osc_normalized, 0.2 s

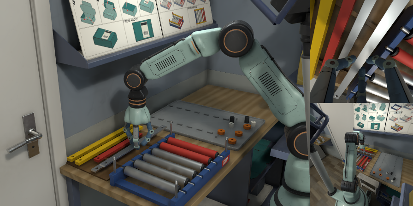R 508 95 911, 1 0 -100, -98 19 -1, 26, tips 0 -23 147, 17 11 146, -17 11 146. Base. Camera -49 1118 1527, 40 -84 -37, -90 -43 -1

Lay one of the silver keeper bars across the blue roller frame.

[-0.132, 0.014, 0.265, 0.003, -0.032, 0.014, 0.85, 0.000, 0.000, 0.000, 0.000, 0.000, 0.000, 0.000, 0.000, 0.000, 0.000, 0.000, 0.000]
